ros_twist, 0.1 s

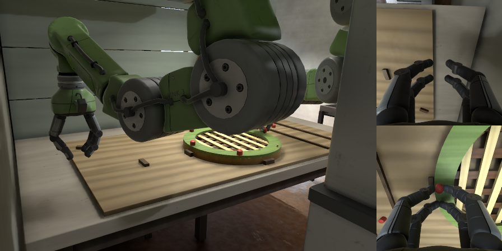R 536 -416 65, 0 0 -100, 0 100 0, 13, tips 18 -14 147, 18 15 146, -18 6 146, -18 -6 146. L 446 292 113, 0 0 -100, 0 100 0, 24, tips 19 20 146, 18 -20 147, -18 -20 146, -18 20 147. Base. Camera -240 411 350, 82 -51 -25, -52 -85 3

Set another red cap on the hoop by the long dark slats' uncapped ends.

right_twist: {linear: {x: 0.000, y: 0.000, z: 0.000}, angular: {x: 0.00, y: 0.00, z: 0.00}}
right_gripper: {position: 0.013}
right_thumb: {thumb_x: 0.000, thumb_y: -0.023, thumb_z: 0.002}
right_index: {index_x: 0.000, index_y: 0.021, index_z: 0.001}
right_middle: {middle_x: 0.000, middle_y: 0.022, middle_z: 0.001}
right_ring: {ring_x: 0.000, ring_y: -0.022, ring_z: 0.001}
left_twist: {linear: {x: 0.000, y: 0.000, z: 0.000}, angular: {x: 0.00, y: 0.00, z: 0.00}}
left_gripper: {position: 0.024}
left_thumb: {thumb_x: 0.000, thumb_y: 0.000, thumb_z: 0.000}
left_index: {index_x: 0.000, index_y: 0.000, index_z: 0.000}
left_middle: {middle_x: 0.000, middle_y: 0.000, middle_z: 0.000}
left_ring: {ring_x: 0.000, ring_y: 0.000, ring_z: 0.000}
cmd_vel: {linear: {x: 0.000, y: 0.000}, angular: {z: 0.00}}
